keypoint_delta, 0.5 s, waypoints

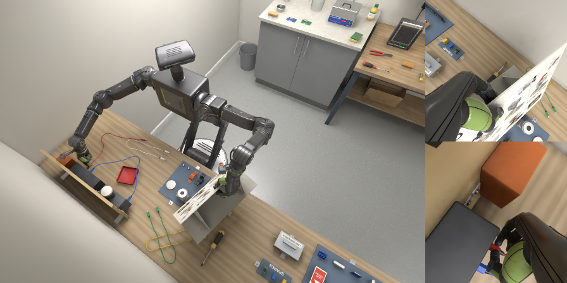R -839 1301 647, 35 84 -42, -74 52 43, 1, tips 18 36 107, 19 57 107, 6 45 62, -10 44 56, -22 42 51. L -37 960 361, -67 71 18, -31 -50 81, 0, tips 15 -43 121, 19 -56 124, 5 -54 122, -10 -44 56, -22 -42 51. Base. Camera 1364, -5 85 53, 100 5 0

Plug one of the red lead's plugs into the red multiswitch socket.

R497499494496501501502497498t505531474i507473476m500500499r500500500l500500500 L500500500500499500500499500t504455463i500520490m499520487r500500501l501501501 B500500500
